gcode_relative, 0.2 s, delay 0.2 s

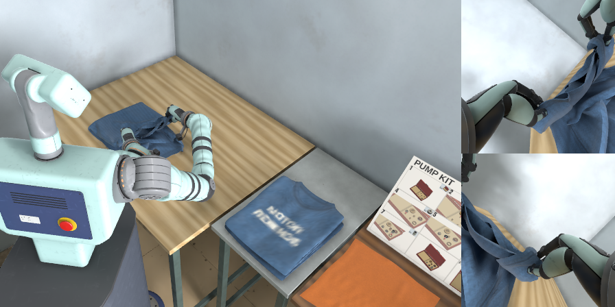R 628 -143 101, 40 47 -79, 51 60 62, 0, tips 13 31 105, 19 44 106, 1 41 106. L 476 -18 101, 51 35 -79, -65 -45 -61, 1, tips 15 -36 102, 19 -50 106, 3 -49 105. Base. Camera -647 -492 1174, 72 5 -69, 12 -99 5

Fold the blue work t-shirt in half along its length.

T1 G91 G1 X-3.8 Y-8.7 Z-4.0 A0.1 B0.0 C0.4 S0.0
T2 G91 G1 X-6.7 Y-5.9 Z-4.3 A0.1 B-0.1 C-0.9 S0.0
